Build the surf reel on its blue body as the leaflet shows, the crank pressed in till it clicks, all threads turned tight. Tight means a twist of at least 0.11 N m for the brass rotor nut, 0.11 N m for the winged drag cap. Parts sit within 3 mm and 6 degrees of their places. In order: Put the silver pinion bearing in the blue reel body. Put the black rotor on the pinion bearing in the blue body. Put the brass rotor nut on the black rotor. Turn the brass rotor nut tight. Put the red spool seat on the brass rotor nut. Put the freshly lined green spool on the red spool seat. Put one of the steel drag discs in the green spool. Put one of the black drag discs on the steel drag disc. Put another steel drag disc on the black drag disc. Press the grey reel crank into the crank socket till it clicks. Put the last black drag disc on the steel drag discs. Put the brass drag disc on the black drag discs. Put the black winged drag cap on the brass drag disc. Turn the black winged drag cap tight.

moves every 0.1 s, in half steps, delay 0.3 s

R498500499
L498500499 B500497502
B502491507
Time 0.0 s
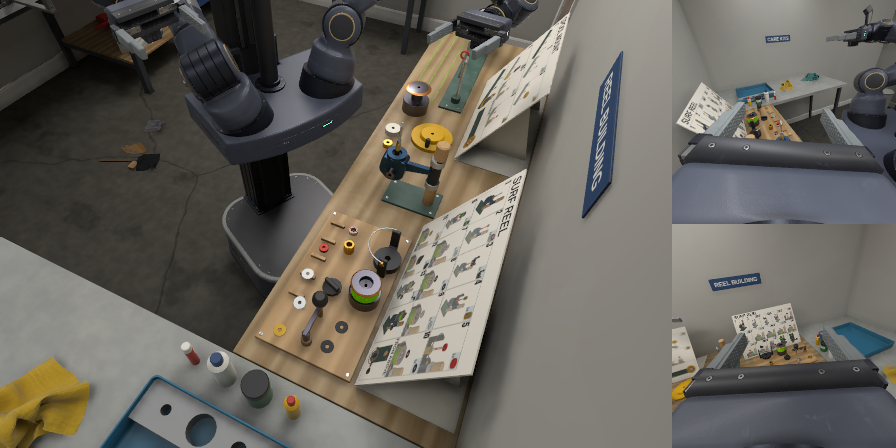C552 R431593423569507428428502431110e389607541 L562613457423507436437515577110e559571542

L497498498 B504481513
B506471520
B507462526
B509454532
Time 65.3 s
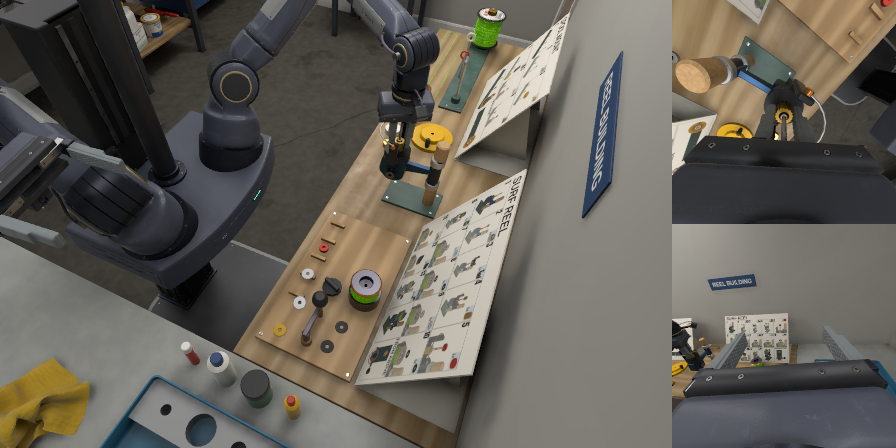C552 R427593330595507470470502405110e334607414 L539660432500600500400500495024e498584496

L498500499500536500500
hold
hold
hold
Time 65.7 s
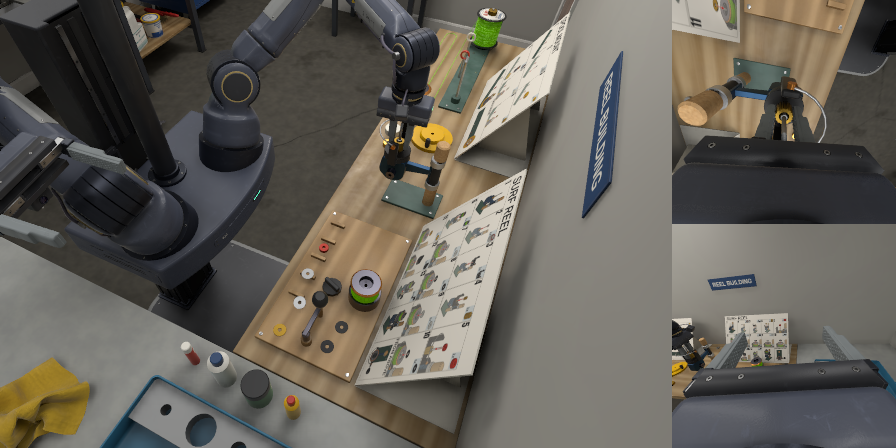C552 R427593330595507470470502405110e334607414 L539660432500600500406500535024e500587498

hold
hold
hold
L497502501
hold
hold
L498500499
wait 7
L498500499500498500510
L498502499500490500500
L498502499500462500500
L500500500500430500500
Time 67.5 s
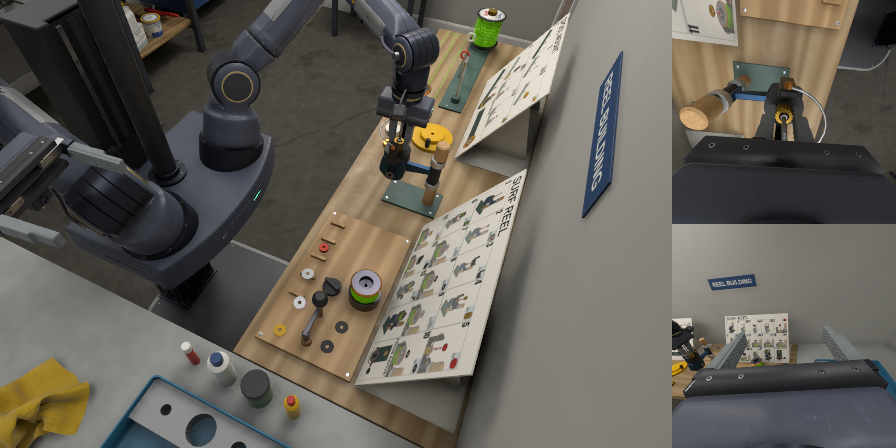C552 R427593330595507470470502405110e334607414 L539660432500600500409500541024e500588498

L500498500500414500500
L500498500500410500500
L500498500500412500500
L498498499500412500500
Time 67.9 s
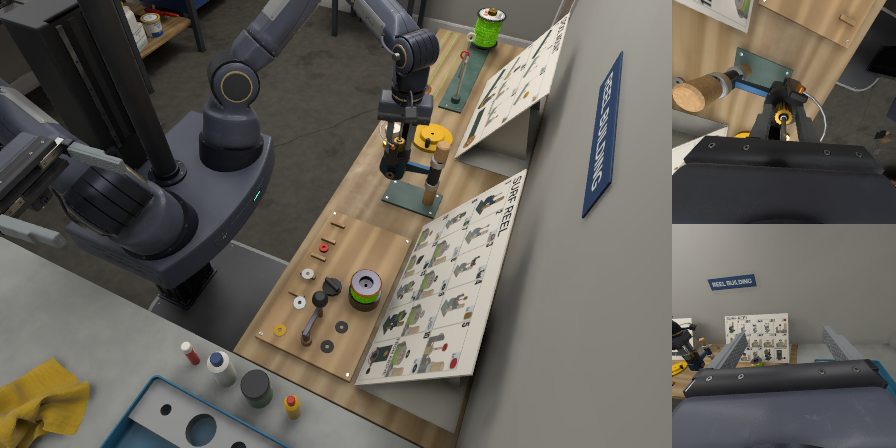C552 R427593330595507470470502405110e334607414 L538660432500600500401500516034e499586497

L498498499500412500500
L498500499500418500483
L500498500500448500500
L500500500500486500500
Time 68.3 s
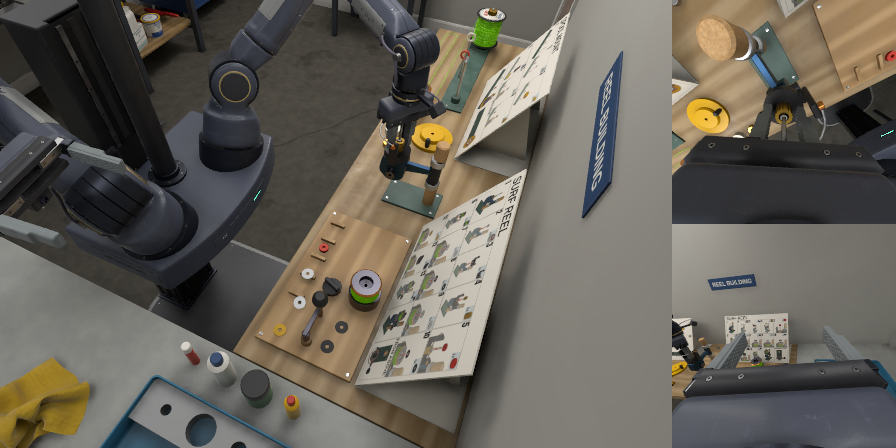C552 R427593330595507470470502405110e334607414 L538660431500600500415500447034e497581494

L500500500500522500500
L498500499501546498500e510514510
L498500499500558500500
L498500499500560500500
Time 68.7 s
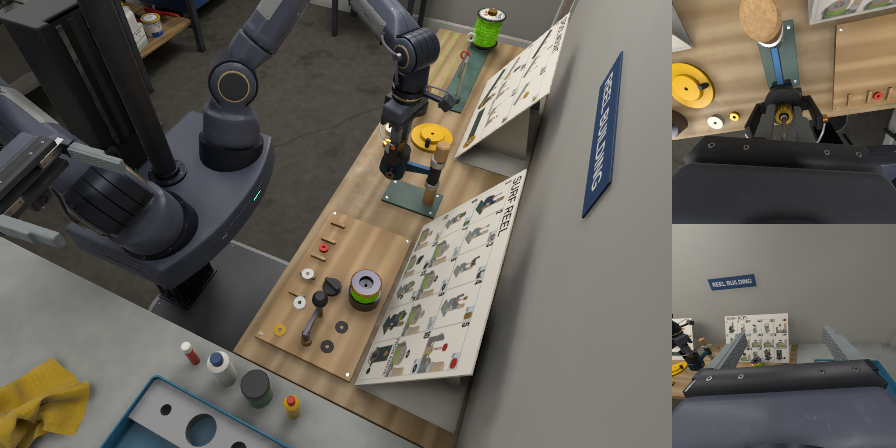C552 R427593330595507470470502405110e334607414 L539660432500600500435499424024e495579492

L498500499500560500490
L498500499500560500500
L498500499500560500500
L498500499500560500500
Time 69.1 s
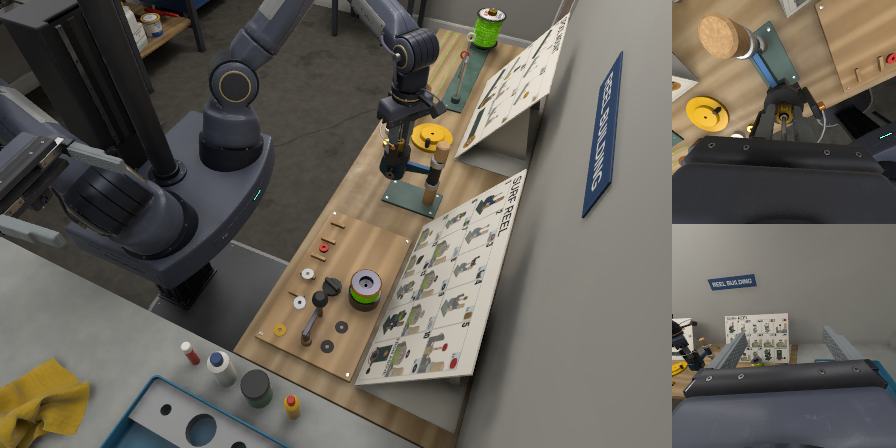C552 R427593330595507470470502405110e334607414 L539660432500600500412500452024e497582495

L498500499500558500500
L498500499500558500500
L498500499500560500500
L498500499500558500500
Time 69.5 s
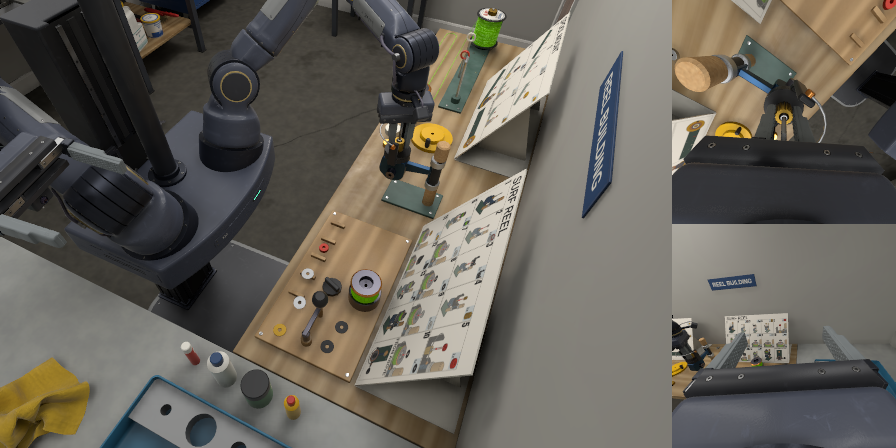C552 R427593330595507470470502405110e334607414 L539660432500600500400500497024e498584496

L498500499500538500500
hold
hold
hold
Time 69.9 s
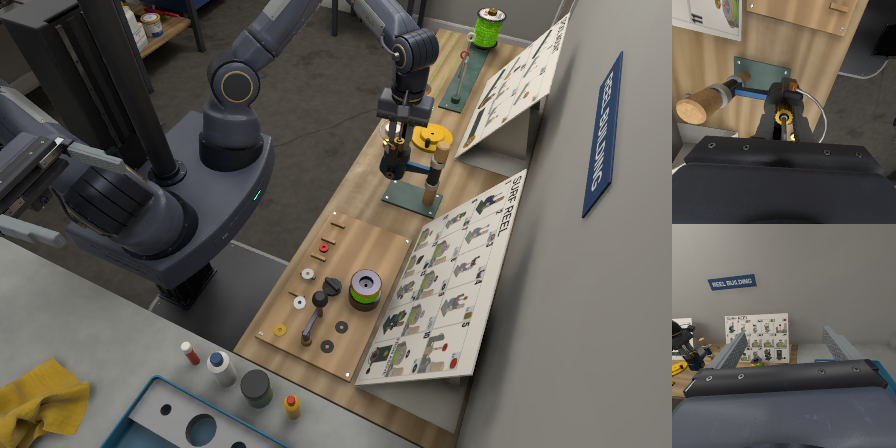C552 R427593330595507470470502405110e334607414 L539660431500600500405500532024e500587498

L499500502500498500510
L499500502500490500500
L499500502500462500500
L500500500500430500500
L498498499500416500500e493484489
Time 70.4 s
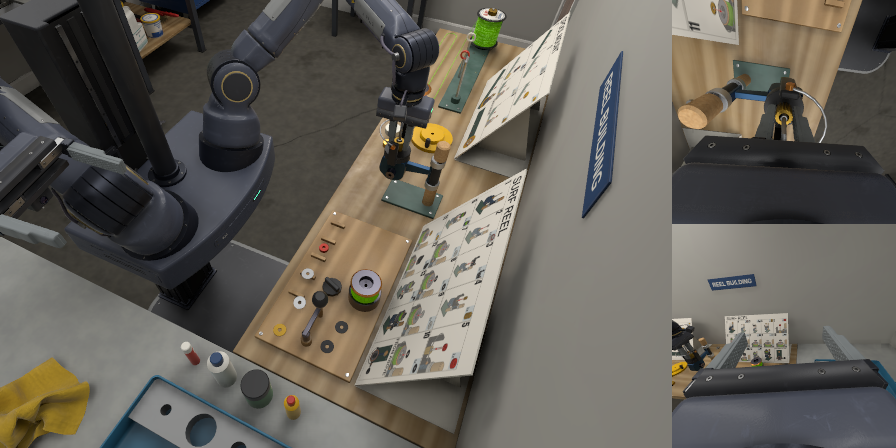C552 R427594330595507470470502405110e334607414 L539660431500600500407500538024e500587498

L498498499500414500500
L500500500500412500500
L500500500500412500500
L500498500500412500500
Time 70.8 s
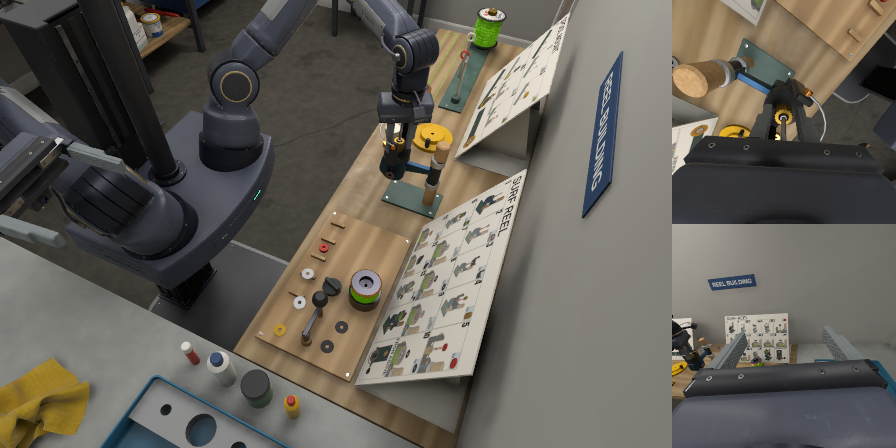C552 R427593330595507470470502405110e334607414 L538660432500600500400500490034e499584496

L498498499500418500483
L500498500500450500500
L498498499500488500500
L500500500500524500500
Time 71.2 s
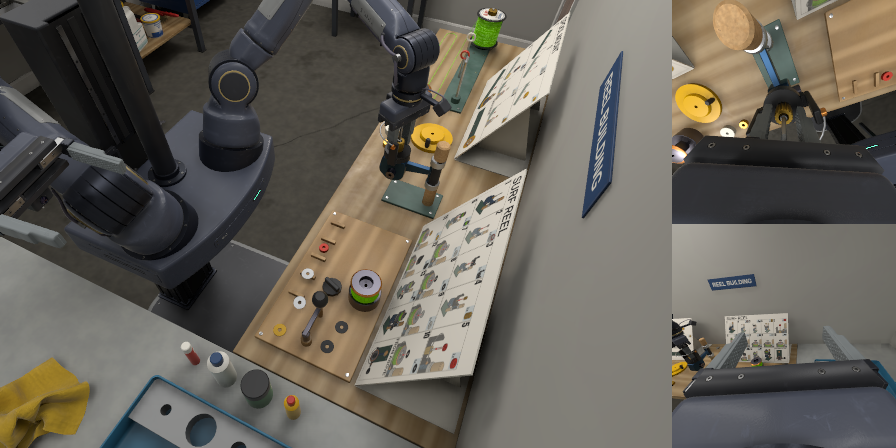C552 R427593330595507470470502405110e334607414 L539660432500600500426500433034e496580494

L498500499500546500500
L498500499500558500500
L498500499500558500500
L498500499500560500490
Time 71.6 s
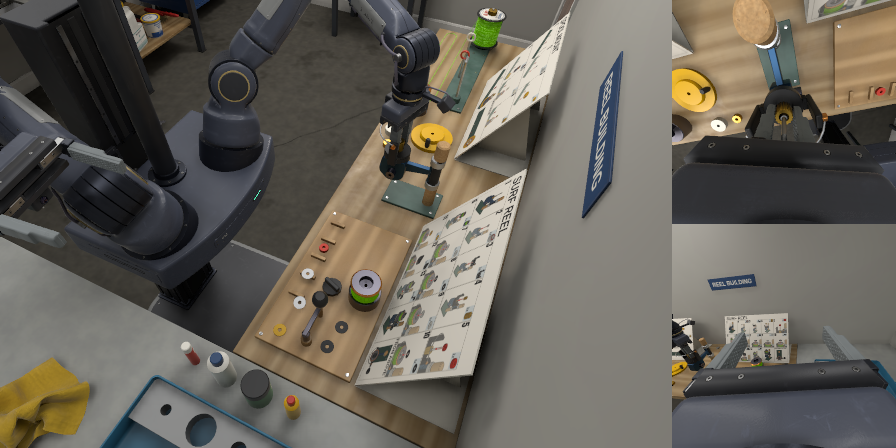C552 R427593330595507470470502405110e334607414 L539660432500600500428500431025e496579493

L498500499500562500500e511520513
L498500499500560500500
L498500499500560500500
L498500499500560500500
